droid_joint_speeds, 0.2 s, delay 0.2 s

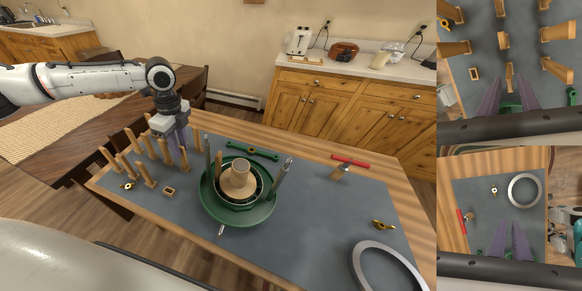R joints 148 62 -124 107 -61 101 -29, 380 -330 313, 0 0 -100, -93 36 0, 12. L joints 99 53 -100 106 95 -86 -45, 451 256 127, 0 0 -100, 99 -11 0, 32. Torso joints 370. Base. Head 17 46. Camera 147 24 521, 67 21 -72, 29 -96 0

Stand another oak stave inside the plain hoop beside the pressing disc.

[0.00, 0.00, 0.00, 0.00, 0.00, 0.00, 0.00, 0.91, -0.01, 0.01, 0.00, 0.01, -0.01, 0.00, 0.00, 1.00, 0.000, 0.000, 0.000, 0.00, 0.00, 0.00]
